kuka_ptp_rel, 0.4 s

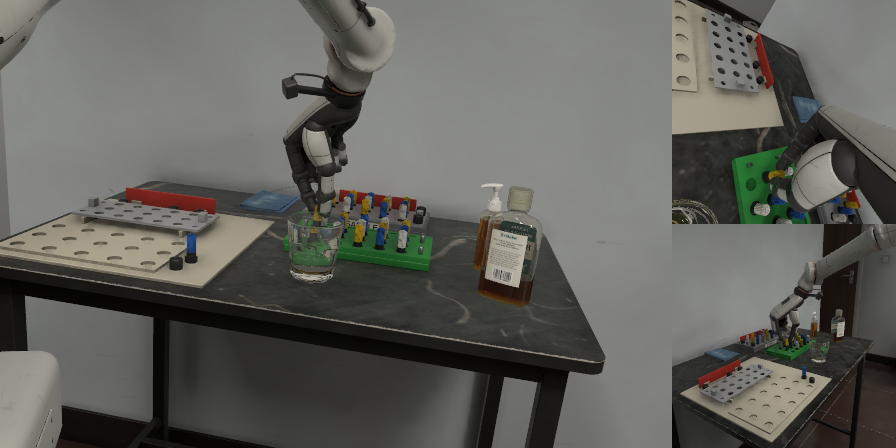R joints 40 48 65 16 55 -95, 695 -418 825, -4 -18 -98, 94 34 -10, 1, tips 22 49 176, 23 80 178, 9 62 99, -14 58 88, -30 57 80. Torso joints 428. Base. Camera -288 -203 1078, 93 -24 -27, -22 -97 9

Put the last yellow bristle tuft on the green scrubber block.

PTP_REL {A1 0.06, A2 1.78, A3 -2.37, A4 -0.45, A5 0.64, A6 0.15}
GRIP(0.0)
